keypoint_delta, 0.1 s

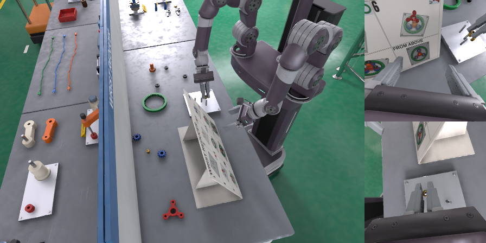R 84 885 887, 11 79 -60, -98 -1 -20, 13. L 178 862 703, -66 71 25, 35 -1 94, 94. Base. Camera 974, -3 77 63, 100 4 0

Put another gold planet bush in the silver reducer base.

R502500499488499498513500503 L500500500500500500500500500 B500500500
